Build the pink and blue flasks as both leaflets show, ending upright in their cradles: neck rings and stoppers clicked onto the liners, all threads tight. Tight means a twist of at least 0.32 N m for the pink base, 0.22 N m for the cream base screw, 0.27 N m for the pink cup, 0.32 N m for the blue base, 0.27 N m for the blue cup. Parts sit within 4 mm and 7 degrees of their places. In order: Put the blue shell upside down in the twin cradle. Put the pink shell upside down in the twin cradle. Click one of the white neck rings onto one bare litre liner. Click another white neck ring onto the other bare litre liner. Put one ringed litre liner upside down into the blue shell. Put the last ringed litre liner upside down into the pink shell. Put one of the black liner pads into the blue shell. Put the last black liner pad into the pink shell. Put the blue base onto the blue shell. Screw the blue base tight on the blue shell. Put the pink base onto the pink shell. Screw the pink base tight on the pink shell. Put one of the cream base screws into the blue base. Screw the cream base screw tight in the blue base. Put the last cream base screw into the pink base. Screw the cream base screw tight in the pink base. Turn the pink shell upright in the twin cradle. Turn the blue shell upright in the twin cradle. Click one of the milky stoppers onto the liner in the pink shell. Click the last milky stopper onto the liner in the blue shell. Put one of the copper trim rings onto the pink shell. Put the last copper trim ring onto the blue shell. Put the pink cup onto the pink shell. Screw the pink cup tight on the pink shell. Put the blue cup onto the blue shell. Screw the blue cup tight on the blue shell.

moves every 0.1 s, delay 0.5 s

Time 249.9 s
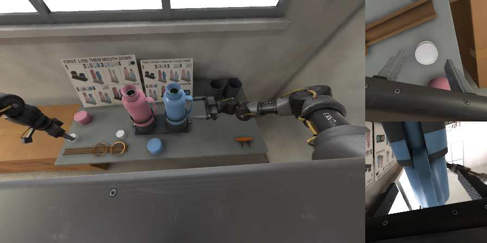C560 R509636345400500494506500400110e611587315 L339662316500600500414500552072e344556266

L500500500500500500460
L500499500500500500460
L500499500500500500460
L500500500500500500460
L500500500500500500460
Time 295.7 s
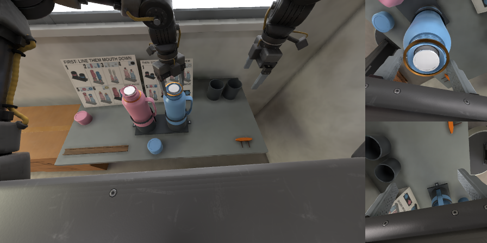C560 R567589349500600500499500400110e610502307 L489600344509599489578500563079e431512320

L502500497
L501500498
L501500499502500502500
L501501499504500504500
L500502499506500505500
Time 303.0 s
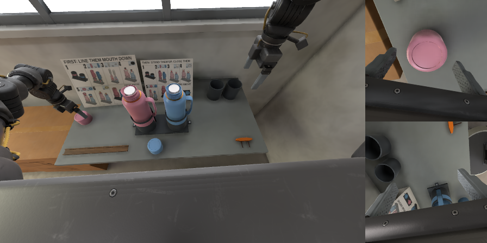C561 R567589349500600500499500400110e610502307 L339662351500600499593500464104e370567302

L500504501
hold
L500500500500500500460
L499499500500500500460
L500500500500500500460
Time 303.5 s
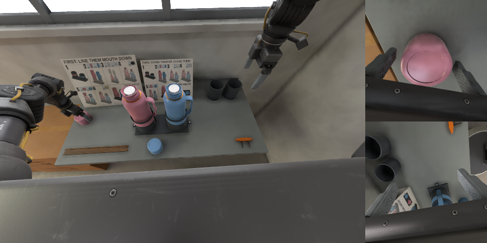C561 R567589349500600500499500400110e610502307 L340672351500600499593500464104e376576305

L500500500500500500460
L500500500500500500460
L500500500500500500490
L500500500500500500490
L500499500500500500490
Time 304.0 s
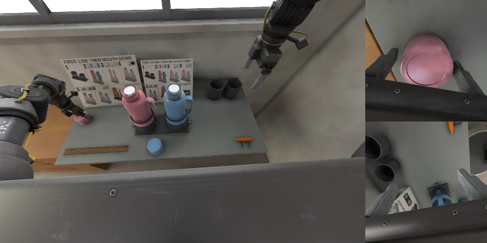C561 R567589349500600500499500400110e610502307 L339672351500600499593500464091e377578305

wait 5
L500492499
L500480499
L500464500
L503453500
L514449499
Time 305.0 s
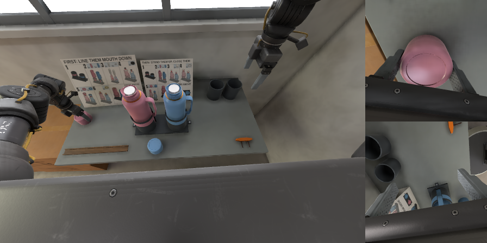C561 R567589349500600500499500400110e610502307 L339672351500600499593500464078e377578305

L525451499
L536456500
L542461500e490472488
L545463500e495468494
L546463500e500465498
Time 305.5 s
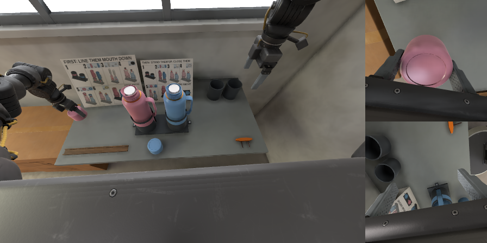C561 R567589349500600500499500400110e610502307 L340657351500600500593500464078e369566302

L546462500e505466502
L546463500e508468504
L545464500e512469507
L545464500e514469507
L545463500e516468507
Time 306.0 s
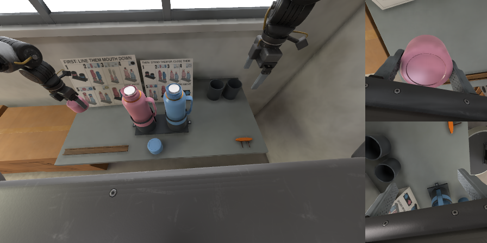C561 R567589349500600500499500400110e610502307 L359635351499600500593501464078e360548294

L545463500e519468508
L546462501e522466508
L545464500e524467508
L544463501e525468507
L544464500e528467506
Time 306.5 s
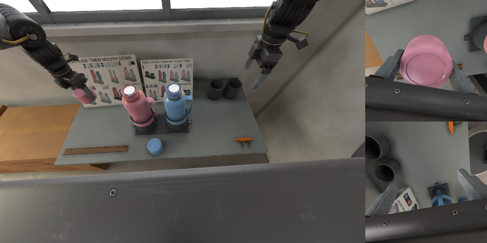C561 R567589349500600500499500400110e610502307 L382616351500600500593500464078e364531295

L545466500e530470506
L548468500e531475508
L552478501e533480510
L554488501e537482511
L554501500e536492515
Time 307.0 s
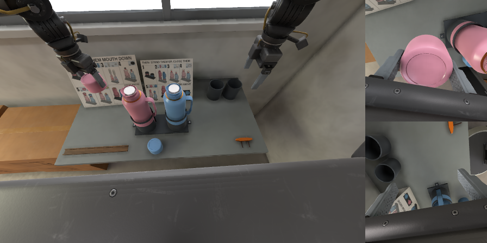C561 R567589349500600500499500400110e610502307 L405597352500600500593500464078e375515299

L552510500e531502517
L540513501
L527512500
L512506500
hold
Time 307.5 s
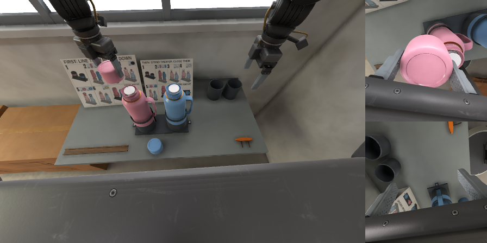C561 R567589349500600500499500400110e610502307 L431586352499600499593500464078e392502303

L500499500
hold
L500500498500500500504
L497501490
L493503480
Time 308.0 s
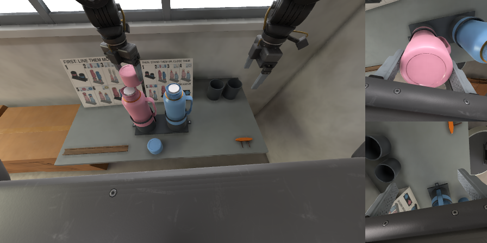C561 R567589349500600500499500400110e610502307 L446590352500600499593500464078e403504310

L491509474
L490515475
L494518484
L499518494
L501516500
L501512501500503500500e502504503
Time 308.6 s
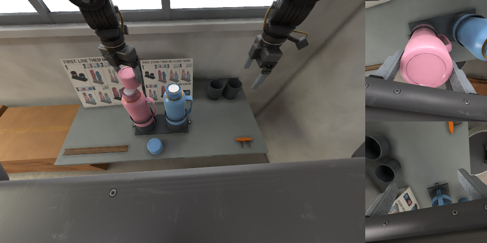C561 R567589349500600500499500400110e609502307 L445591348500600499593500464078e400504308

L500508499500516500500e503500501
L500503500500531500504e503496500
L500502500500545500500
L500502500500554500500
L500502499500557500500e503493497
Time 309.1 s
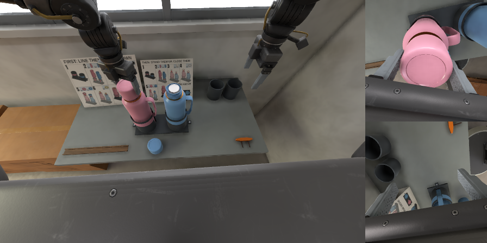C561 R567589349500600500499500400110e610502307 L443599341500600500593500464079e394508309

L500502499500558500500
L500502499500558500500
L500502500500559500500e504493498
L500502500500559500500
L500502499500558500500e498502500
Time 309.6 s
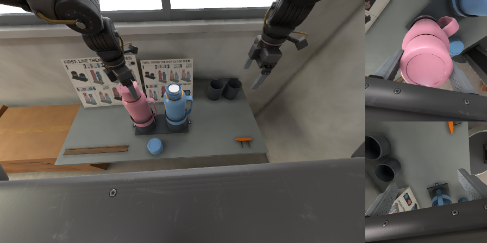C560 R567589349500600500499500400110e610502307 L443601341500600499558500419079e396507309

L500502499500558499500
L500502500500557499500
L500502500500558499500
L500502499500559500500e496504501
L500502499500559499500
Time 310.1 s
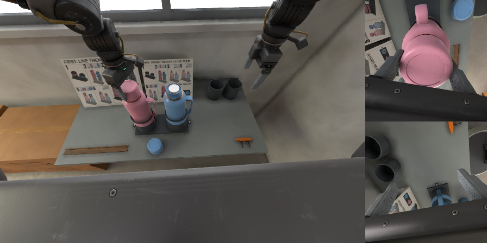C560 R567589349500600500499500400110e610502307 L443601341499600500461500408079e398503308

L500502500500558499500
L500502500500559499500e498502500
L501502499500558500500
L500502499499558500500
L500502499499558499500
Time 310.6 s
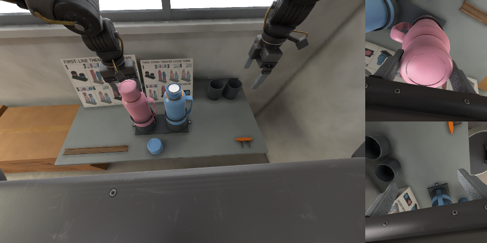C560 R567589349500600500499500400110e610502307 L442601341499600501401499486079e398504308

L500502499499557499500e495505501
L500502499499558500500
L500502499499558500500
L500502499499558500500e500502501
L500502499499558500500
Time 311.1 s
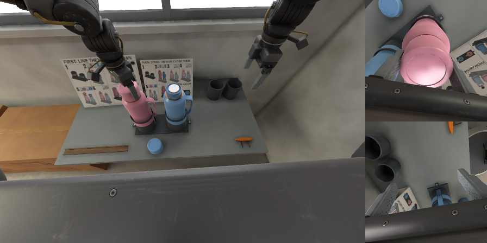C561 R567589349500600500499500400110e610502307 L442601341500600501437499578079e398504307

L500502499499557500500
L500502499499551500500
L500502499499542500500
L500501499499526500500
L500501499499511500500
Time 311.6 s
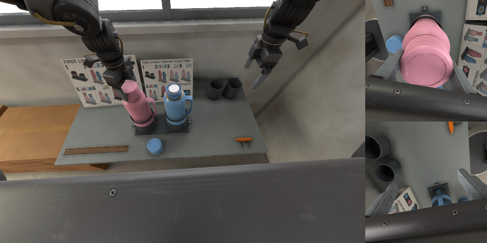C560 R567589349500600500499500400110e610502307 L442602341501600500533499594079e397504308

hold
hold
hold
L500500500500500500513
hold
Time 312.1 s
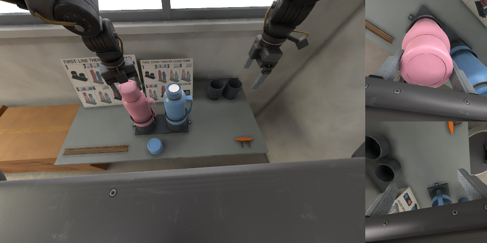C561 R567588349500600500499500400110e610502307 L442602341501600500590500544079e398503307

hold
hold
L500499500500498501500
L500499500500485500500
L500500500500470500500
L500500499500457500500
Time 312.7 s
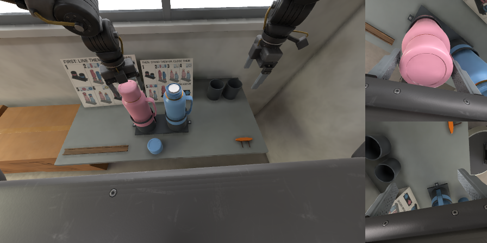C561 R567588349500600500499500400110e610502307 L443602341501600500591499542092e398503307

L500500500500450500500
L500500500500447500500
L500500500500447500500
L500500499500446500500e496505501
L500500499500446500500
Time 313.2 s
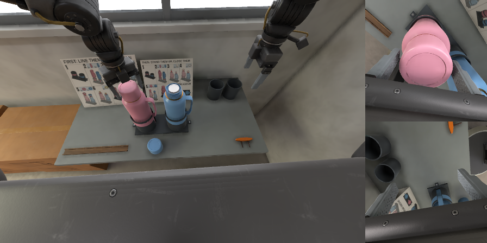C561 R567588349500600500499500400110e610502307 L443602341500600500575500566092e398504308

L500500500500446500500
L500500500500447500500
L500500500500453500500
L500500500500461500494e498502501
L500500500500476500500
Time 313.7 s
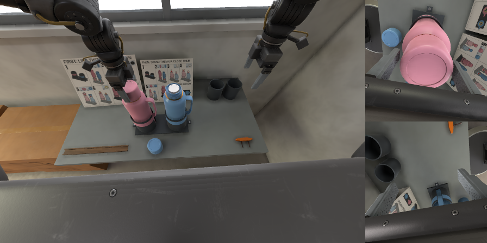C561 R567588349500600500499500400110e610502307 L443602341500600500491500600092e395507309

hold
L500500499500499500494
hold
L500500500500500500494
hold
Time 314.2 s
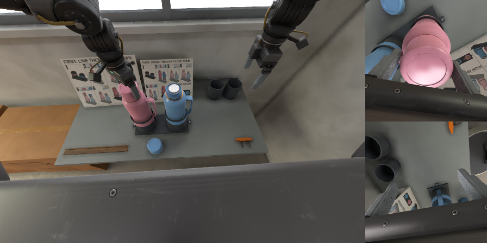C561 R567589349500600500499500400110e610502307 L443602341500600500421500561086e394511309

hold
L500500499500503500500
L500500500500514500494
L500500500500528500500
L500501500500539500500
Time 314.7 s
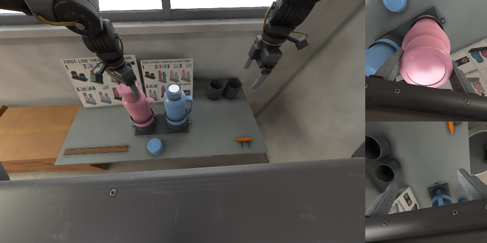C561 R567589349500600500499500400110e610502307 L443602341500600500419500559078e394511310

L500501499500546500500
L500501500500549500500e504493498
L500501499500549500500
L500501499500546500500
L501501498500538500500
L502501498500525499500
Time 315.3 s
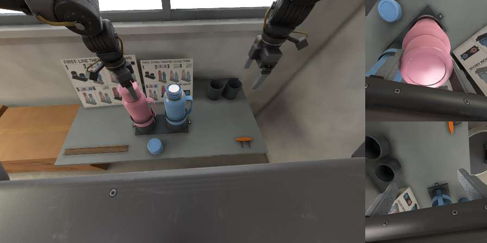C561 R567589349500600500499500400110e610502307 L442602341501600500444500583078e394510309

L502501498499513500504
hold
hold
hold
hold
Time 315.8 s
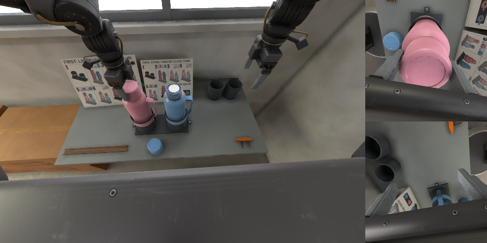C561 R567589349500600500499500400110e610502307 L442602342500600500516500599079e396507308

hold
L502500498500501500521
hold
hold
hold
L499500500
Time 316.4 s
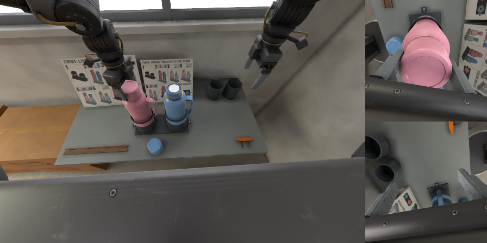C561 R567589349500600500499500400110e610502307 L442602342500600500525500597079e396507309

hold
hold
hold
L500490500
L501481500500499499504
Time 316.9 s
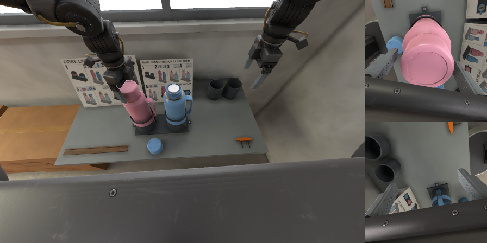C561 R567589349500600500499500400110e610502307 L443602341500600500526500597100e396507309

L504475498
L508475496500498498500e501485490
L515481495500496496500e501489493
L521489494499494494500
L527495491498492492500
L532499488498489490500
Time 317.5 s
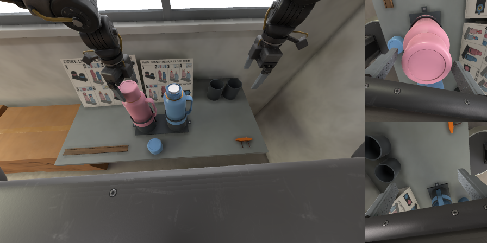C561 R567589349500600500499500400110e610502307 L443598341501600500525500597100e396505307

L536504483496485490500
L540509478494479491500
L539517472490472493500
L536524468486465495500e509524517
L529531466484459498500e511524517
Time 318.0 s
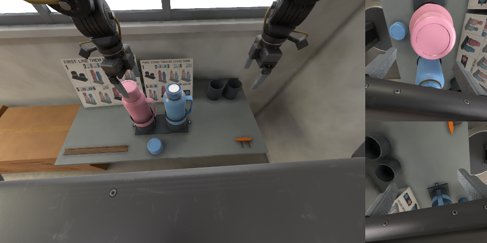C560 R567589349500600500499500400110e610502307 L451590338509600499517499599104e396501305

L521534467484456502500
L512536470485455505500
L505537472486454507500
L498538475488453509500
L494537478490453511500e514522512
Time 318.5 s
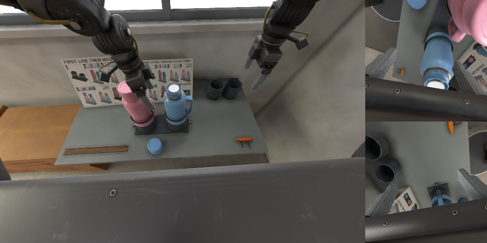C560 R567589349500600500499500400110e610502307 L470597326523597493475512596104e397510311

L492535481492456511500e516518510
L490532483494459510500
L488527486496464509500
L487523489497466508500
L484523492498467507500
